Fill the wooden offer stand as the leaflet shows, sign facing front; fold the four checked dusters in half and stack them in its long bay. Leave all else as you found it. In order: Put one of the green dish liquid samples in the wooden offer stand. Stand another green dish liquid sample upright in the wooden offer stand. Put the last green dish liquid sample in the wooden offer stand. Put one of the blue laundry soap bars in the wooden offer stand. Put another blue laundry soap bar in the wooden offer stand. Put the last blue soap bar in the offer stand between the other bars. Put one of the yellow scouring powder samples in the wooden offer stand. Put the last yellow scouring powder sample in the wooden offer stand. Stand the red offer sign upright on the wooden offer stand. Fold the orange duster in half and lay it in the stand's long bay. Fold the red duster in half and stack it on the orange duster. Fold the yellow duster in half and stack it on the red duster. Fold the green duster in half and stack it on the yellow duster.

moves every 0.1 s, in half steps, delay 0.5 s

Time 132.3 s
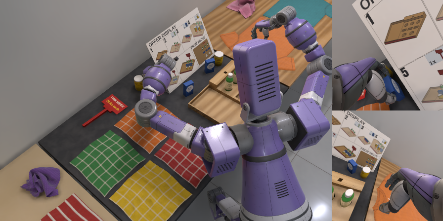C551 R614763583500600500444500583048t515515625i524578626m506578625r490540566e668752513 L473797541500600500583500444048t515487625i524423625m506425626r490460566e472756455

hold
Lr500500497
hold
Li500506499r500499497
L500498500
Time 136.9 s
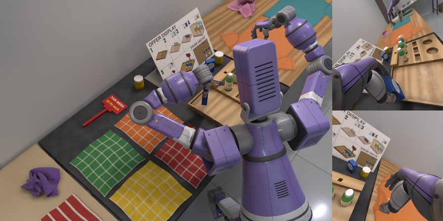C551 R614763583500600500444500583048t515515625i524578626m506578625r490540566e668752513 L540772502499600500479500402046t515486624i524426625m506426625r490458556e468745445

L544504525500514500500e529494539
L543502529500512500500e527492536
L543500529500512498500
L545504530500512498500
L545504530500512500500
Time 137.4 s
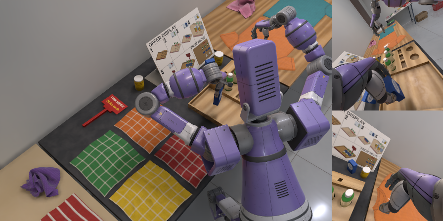C551 R614763583500600500444500583048t515515625i524578626m506578625r490540566e668752513 L555772502500600500457500410046t515486624i524426625m506426625r490458556e474744456

L545502532502512500500
L543502529502512500500
L543504529500512500500
L543504529500512498500
L539506528500510498500
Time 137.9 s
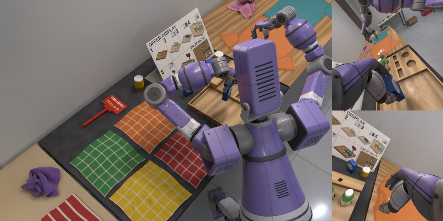C551 R614763583500600500444500583048t515515625i524578626m506578625r490540566e668752513 L567773510500600499447500415046t515486624i524426625m506426625r490458556e482743467

L534508525500508500500
L532510525500506500500e525500517
L526512522502504500500
L521514519
L517516518
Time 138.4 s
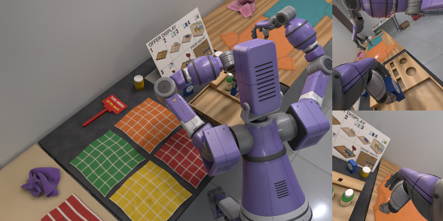C551 R614763583500600500444500583048t515515625i524578626m506578625r490540566e668752513 L579774518500600500438500422046t515486624i524426625m506426625r490458556e493744476

L513518515
L510520512
L507520507
L503518505500500498500
L502516502
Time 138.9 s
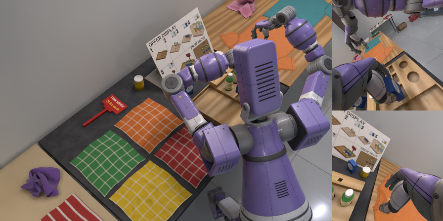C551 R614763583500600500444500583048t515515625i524578626m506578625r490540566e668752513 L586778524499600500434500425046t515486624i524426625m506426625r490458556e500745481

L500514500
L500512500
L500508500
L500504500
hold
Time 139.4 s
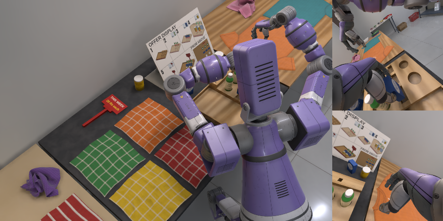C551 R614763583500600500444500583048t515515625i524578626m506578625r490540566e668752513 L588783527500600500434500425046t515486624i524426625m506426625r490458556e502749483

L500500498
hold
hold
L500500500
L500502500
L500506500
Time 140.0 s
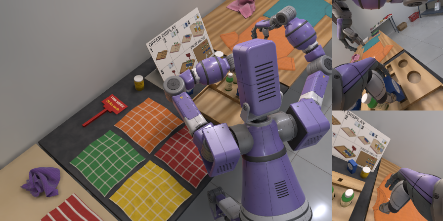C551 R614763583500600500444500583048t515515625i524578626m506578625r490540566e668752513 L588785527500600500434500424046t515486624i524426625m506426625r490458556e502750484

L500510502
L500512502
L500514500
L500514500
L500514500
L500514500
L500514500
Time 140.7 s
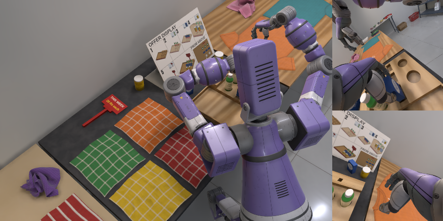C551 R614763583500600500444500583048t515515625i524578626m506578625r490540566e668752513 L588787527500600500434500424046t515486624i524426625m506426625r490458556e502751484

L500512500
L500512500
L500512500
L500510500
L500506500
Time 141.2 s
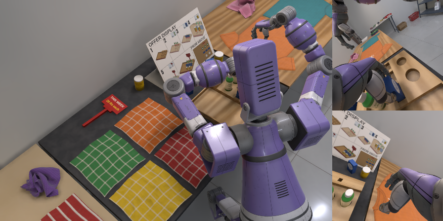C551 R614763583500600500444500583048t515515625i524578626m506578625r490540566e668752513 L588791527500600500434500424046t515486624i524426625m506426625r490458556e501754484

hold
hold
L500502498t500491499i499505499m500505499r500499500
Lt500497500i500502500m500502500
Lt500501500i500499500m500499500r500501500
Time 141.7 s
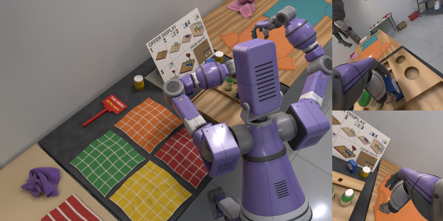C551 R614763583500600500444500583048t515515625i524578626m506578625r490540566e668752513 L588794527500600500434500424046t515486624i524426625m506426625r490458556e501756484

Lt500501500i500498500m500499500r500501500
Lt500502500i500498500m500498500
L500500500t500503500i500498500m500498500
Lt500505500i500493500m500493500r500500502
Lt500508500i500489500m500488500r500501505
Lt500505500r500502506
Lr500501506
Lr500500505
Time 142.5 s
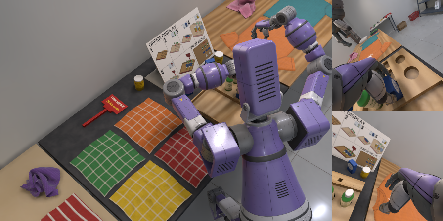C551 R614763583500600500444500583048t515515625i524578626m506578625r490540566e668752513 L588795527500600500434500424050t515488624i524423625m506423626r490458556e501756484

hold
Lr500500502
hold
Lt500499500
hold
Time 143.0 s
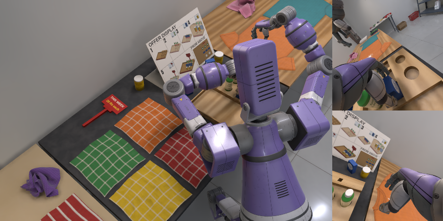C551 R614763583500600500444500583048t515515625i524578626m506578625r490540566e668752513 L588795527500600500434500424068t515495624i524412625m506411626r490460563e501756484

hold
Rt500504499i500498499m500499499 L500498500t500501500i500498500e502492500
Rt501509498i499496499m500496499r500500498 L500492500e502490500
Rt500503499i500498500m500499500r500499500 L500486500e502490500
Rt500498500r500500501 L500480498e498486498
Rr500500501 L500474498
Ri500501500 L500468498
L500466498
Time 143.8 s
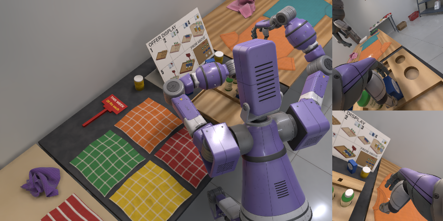C551 R614763583500600500444500583047t515516625i524578626m506578625r490540566e668752513 L588795527500600500434500425068t515495624i524412625m506411626r490460566e501755484

L498466498
L495466495
L491466492
L482470488500498500500
L475472485500496500500
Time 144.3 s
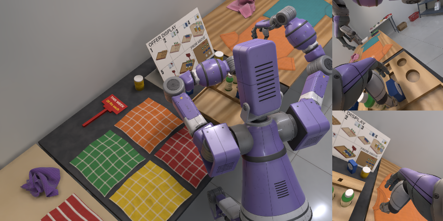C551 R614763583500600500444500583044t515517624i524576625m506577625r490540566e668752513 L588788526500600500434500424070t515496624i524411625m506411626r490460566e501751483

L464476478500492500500
L455478472500492502500
L451480471500492502500e458486467
L449482471500492500500e457486462
L449482469498492500500
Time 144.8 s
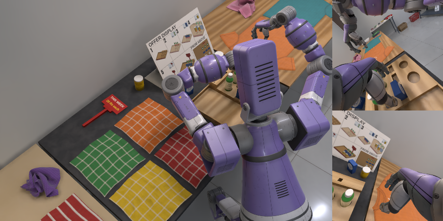C551 R614763583500600500444500583044t515517624i524576625m506577625r490540566e668752513 L585779524500600500435501424070t515496624i524411625m506411626r490460566e500747482

L449480469498492500500
R498500500 L449482469500492500500
R494500501 L447482469500492500500
R485500501500502500500 L447482471498490502500
R476500499 L446484475498490502500
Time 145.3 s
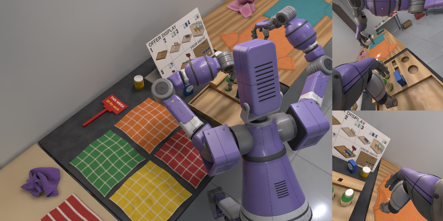C551 R614763583500600500444500583044t515517624i524576625m506577625r490540566e668752513 L574774517500600501441501420070t515496624i524410625m506411626r490460566e490744474

R465500499500504500500 L445486480500492500500
R459500502500506500500 L442488486500492500500e467500450
R453500500500506500500 L438492493500490500500
R449502500500506500500 L434496501500490500500
R447502501500506500500 L431500506500490502500
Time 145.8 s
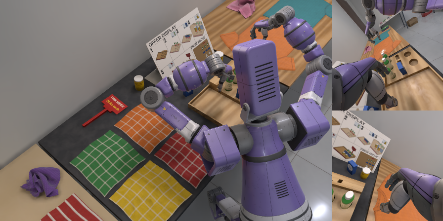C551 R612763583500600500445500584044t515517624i524576625m506577625r490540566e667752514 L558768508500600500448500414070t515496624i524410625m506411626r490460566e479743463

R445500501500506500500 L428502512498488502500
R447498499500508500500 L428504512498488500500
R449500500500508500500 L430504512500490500500
R449500502502506500500 L430502512502490500500
R447502501502506500500 L428502512500488500500
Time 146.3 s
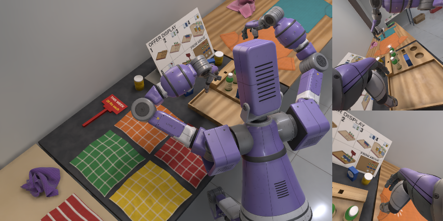C551 R599763583500600500449500586044t515517624i524576625m506577625r490540566e660750517 L541766506500600501456501410070t515496624i524410625m506411626r490460566e470745450

R451504500500506500500 L430502512500488502500e488508467
R453506499500506500500 L430502512500490502500e490502467
R456510497500506500500 L428500514500490500500
R460512498500504500500 L428502512500488500500
R462516498500504500500 L428504512500488502500
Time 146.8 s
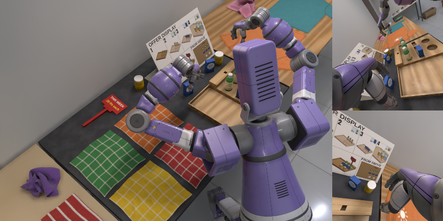C551 R586763583500600500455500589044t515517624i524576625m506577625r490540566e650748520 L524766509500600500465500406070t515496624i524410625m506411626r490460566e465750439

R464516497500504500500 L430502512502490502500
R466518495500504500500 L430502512502490500500
R466518495500506500500 L428502514500488500500
R464516497 L434502515500488500500
R464518497500504500500 L437504518500490500500
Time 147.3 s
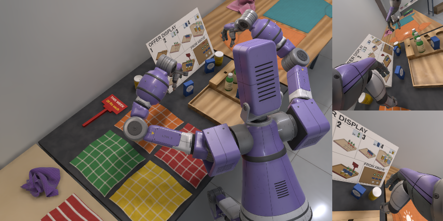C551 R572766583500600500460500592044t515517624i524576625m506577625r490540566e640747522 L502767512500600500476500403070t515496624i524410625m506411626r490460566e463752431

R464518497502504500500 L443504521500492502500
R468518497502504500500 L452504527500494502500
R472520496500504500500 L461506533502494500500
R478522498e488504500 L466506536502494500500e505494524
R482522498e490506500 L470506539e506494528
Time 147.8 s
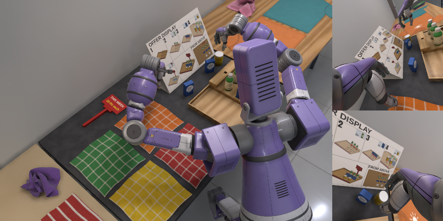C551 R563770581500600499464501593044t515517624i524576625m506577625r490540566e633748522 L483768516501600500486500401070t515496624i524410625m506411626r490460566e462753428

R485522501 L472506539500496502500e508494532
R488524500 L471508541
R492524500 L471508541500496500500
R494518501500502500500 L473506539502496500500
R494516501 L473506539502496500500
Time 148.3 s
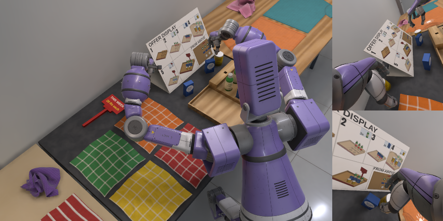C551 R555776581500600500467500594044t515517624i524576625m506577625r490540566e627750522 L471769524500600500492500400070t515496624i524410625m506411626r490460566e463753433

R496510499 L471506541
R498506500 L471508541500496502500
L476510536500496502500
L479510532
R500500500 L480512529502498500500
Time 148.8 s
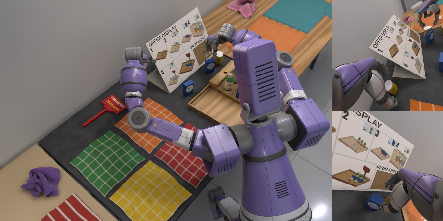C551 R553781581500600500467500594044t515517624i524576625m506577625r490540566e625752523 L464771534500600500494500400070t515496624i524410625m506411626r490460566e466752443

L485516525
L488518520
L490518516
L493514513
L496512509
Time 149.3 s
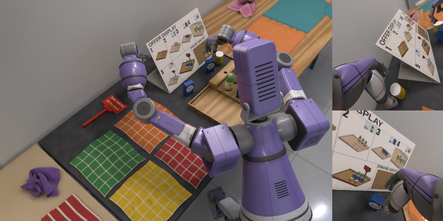C551 R552783581500600500467500595044t515517624i524576625m506577625r490540566e625753523 L457773545500600500497500400070t515496624i524410625m506411626r490460566e472751454

L496510507
hold
L500502502
hold
hold
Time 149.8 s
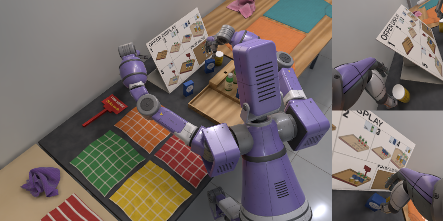C551 R552783581500600500467500595044t515517624i524576625m506577625r490540566e625753523 L454778550500600500498500400070t515496624i524410625m506411626r490460566e475752460

hold
R500502500
R500506500
R500510500
R500514502
R500518502
R500522500
R500522500500498500500
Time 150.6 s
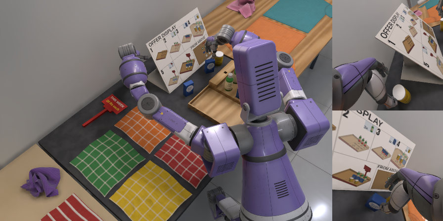C551 R552783581500600500467500595044t515517624i524576625m506577625r490540566e625753523 L453779551500600500498500400070t515496624i524410625m506411626r490460566e476752461

R500520502
R500520502
R500520500
R500518500
R500516500
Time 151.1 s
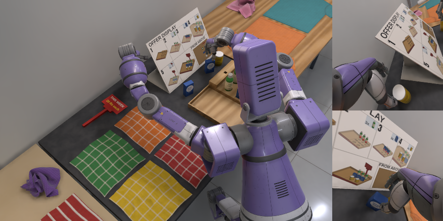C551 R552787581500600500467500595044t515517624i524576625m506577625r490540566e625755523 L453779551500600500498500400070t515496624i524410625m506411626r490460566e476752461

R500516500
R500516500
R500514500
R500510500
R500506500
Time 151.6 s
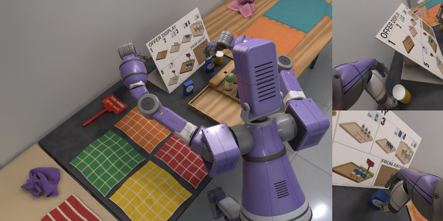C551 R552792581500600500467500594044t515517624i524576625m506577625r490540566e626758523 L453779551500600500498500400070t515496624i524410625m506411626r490460566e476752461

R500504500
hold
hold
hold
Rt500505500i500495500m500495500
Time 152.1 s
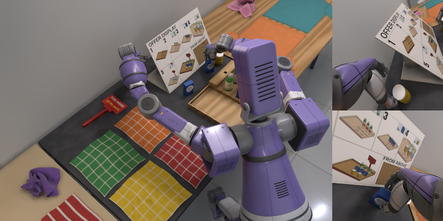C551 R552796581500600500466500594044t515517624i524576625m506577625r490540566e626760523 L453779551500600500498500400070t515496624i524410625m506411626r490460566e476752461

hold
Ri500495500
Rt500504500i500495500m500495500
Ri500495500
Rt500503500i500495500m500495500
Rt500504500i500495500m500495500
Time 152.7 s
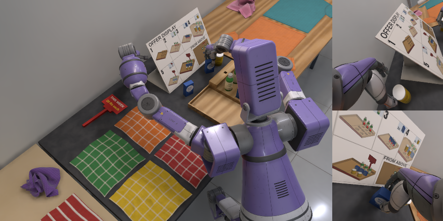C551 R552797581500600500467500594040t515519624i524574625m506574625r490540566e626760523 L453779551500600500498500400070t515496624i524410625m506411626r490460566e476752461

Rt500504500i500495500m500495500
Rt500504500i500495500m500495500
Rt500499500i500499500m500495500
Rt500504499i499498499m500499499
Rt501509498i499496499m500498499r500500498
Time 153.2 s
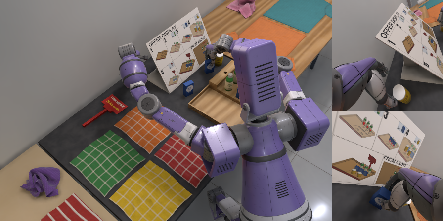C551 R552797581500600500467500594027t515524624i524566625m506567625r490540566e626760523 L453779551500600500498500400070t515496624i524410625m506411626r490460566e476752461

Rt501514497i499495498m500497498r500500497
Rm500496498r500500497
Ri499493498m500495498r500500497
Rr500500497
Rr500500497
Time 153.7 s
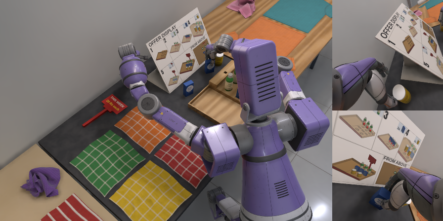C551 R552797581500600500467500594023t515525624i524563625m506563625r490540566e626760523 L453779551500600500498500400070t515496624i524410625m506411626r490460566e476752461

hold
Rr500501497
hold
R500496500
R500492500t501512497r500501498
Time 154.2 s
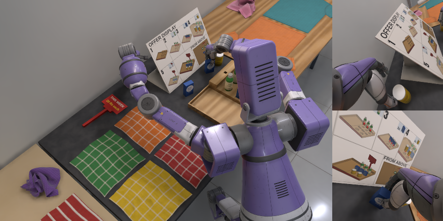C551 R552797581500600500467500594022t515527624i523563625m506564625r490540561e626760523 L453779551500600500498500400070t515496624i524410625m506411626r490460566e476752461

R500484500
R500478500
R500474498r500501499
R500470498
R500468498
R502468498
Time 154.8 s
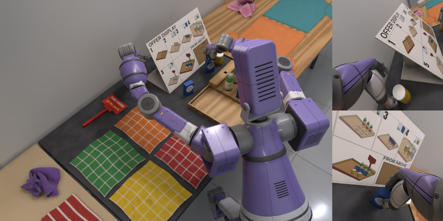C551 R552796581500600500467500594022t515527624i523563625m506564625r490541558e626760523 L453779551500600500498500400070t515496624i524410625m506411626r490460566e476752461

R502468498
R504464499
R507462497500498500500
R509458498
R511452496500496500500
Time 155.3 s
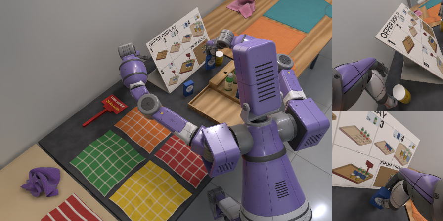C551 R552789581500600500467500594022t515527624i523563625m506564625r490543556e626756523 L453779551500600500498500400070t515496624i524410625m506411626r490460566e476752461

R515450495
R517448495500496500500
R518446493500494500500
R520448494500494500500
R524454493500494500500
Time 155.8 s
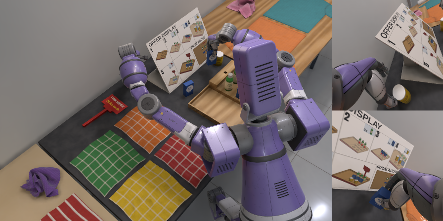C551 R553779580500600500466500594022t515527624i523563625m506564625r490543556e626751523 L453779551500600500498500400070t515496624i524410625m506411626r490460566e476752461

R531460488500492500500
R536468483500490500500
R542478482500490500500
R549486480498488500500
R554492476498486500500
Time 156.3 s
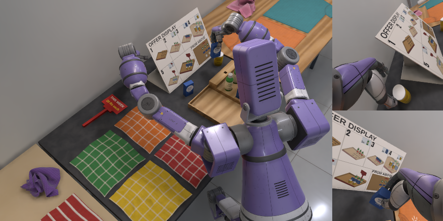C551 R558765579500600500461500592022t515527624i523563625m506564625r490543556e629745522 L453779551500600500498500400070t515496624i524410625m506411626r490460566e476752461

R554496474500484500500
R557494473500484500500
R556494475498486500500
R556494475498486500500
R556494475498486500500
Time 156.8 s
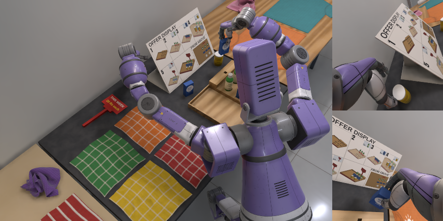C551 R569757574500600500453500588022t515527624i523563625m506564625r490543556e640743521 L453779551500600500498500400070t515496624i524410625m506411626r490460566e476752461

R554494474500486500500 L500500500
R554496474500486500500
R552498474498486500500
R550504476498486500500
R546510477500488500500
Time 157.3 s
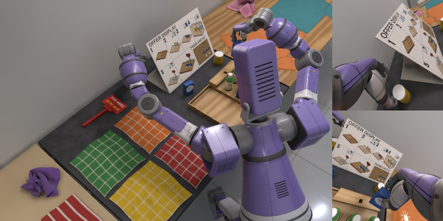C551 R584756567500600500441500581022t515527624i523563625m506564625r490543556e656746518 L453779551500600500498500400070t515496624i524410625m506411626r490460566e476752461

R542516476500492500500
R535520477498494500500
R531524480498494500500
R526528483500494500500
R521532486500496500500
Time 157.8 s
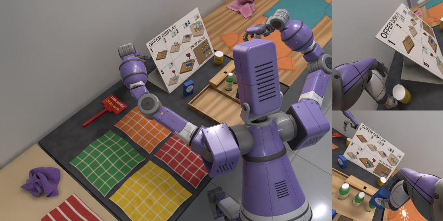C551 R599755560500600500431500572022t515527624i523563625m506564625r490543556e669749512 L453779551500600500498500400070t515496624i524410625m506411626r490460566e476752461

R517534489498496500500
R509536494
R505536497
R500538500
R498538502
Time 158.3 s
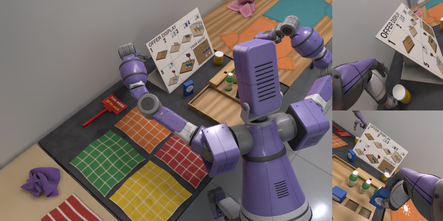C551 R608762554500600500426500567022t515527624i523563625m506564625r490543556e679754506 L453779551500600500498500400070t515496624i524410625m506411626r490460566e476752461

R500536502
R500534500
R500530500i500494498m500494498
R500526500
R500524500
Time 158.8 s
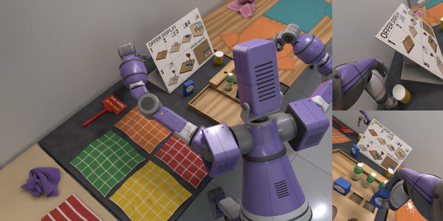C551 R610772553500600500425500566022t515527624i523563625m506564625r490543556e684758502 L453779551500600500498500400070t515496624i524410625m506411626r490460566e476752461

R500520500
R500516500
R498512500
R500510500
R500506500
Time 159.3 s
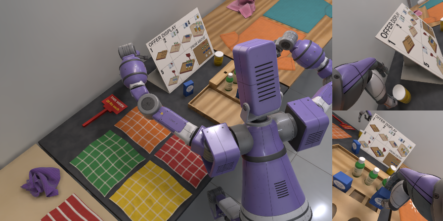C551 R610780553500600500425500566021t515527624i524563625m506564625r490543556e686761500 L453779551500600500498500400070t515496624i524410625m506411626r490460566e476752461

hold
R500500500
hold
R500500500
hold
